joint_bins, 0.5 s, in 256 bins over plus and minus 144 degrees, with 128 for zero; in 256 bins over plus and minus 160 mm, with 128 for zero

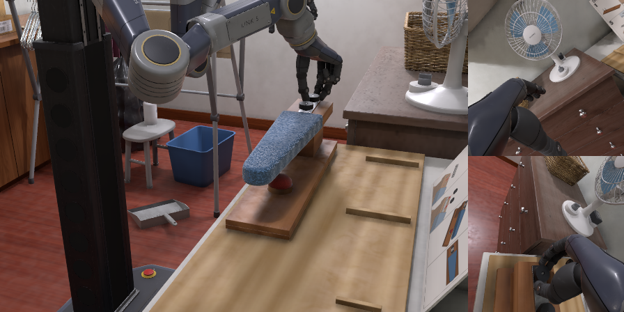R joints 25 52 -76 94 52 -66 0, 463 38 144, 0 0 -100, 51 86 0, 25, tips 15 25 124, 24 65 125, 6 64 126, -10 40 66, -22 39 59. L joints 34 3 35 137 52 -103 -40, 323 358 242, 34 0 -94, -94 0 -34, 96, tips 15 12 123, 21 -106 124, 4 -106 125, -13 -107 122, -28 -104 102. Torso joints 640. Base. Camera 704 -1077 477, -33 86 -39, 93 35 -1

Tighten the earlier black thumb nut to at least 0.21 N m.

125 125 128 133 109 121 154 15 131 147 122 127 118 125 128 119 124 128 128 124 129 128 125 128 128 128 128 128 128 128 255 128 128 128 128 128 128 128 128 128 128 128 128 128 128 128 128 128 128 128
